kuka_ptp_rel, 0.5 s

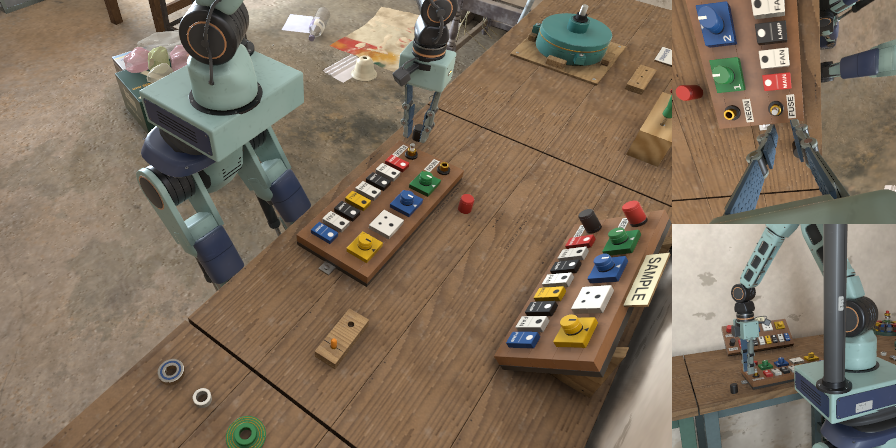R joints -30 22 8 122 -5 36 -59, 352 240 78, 0 0 -100, -99 -17 0, 26. Torso joints 346. Base. Camera 770 -602 777, -41 54 -74, 79 61 2

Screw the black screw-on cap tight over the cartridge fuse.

PTP_REL {A1 -4.36, A2 4.09, A3 4.88, A4 -4.35, A5 -4.77, A6 1.12, A7 -6.35}
GRIP(42.0)
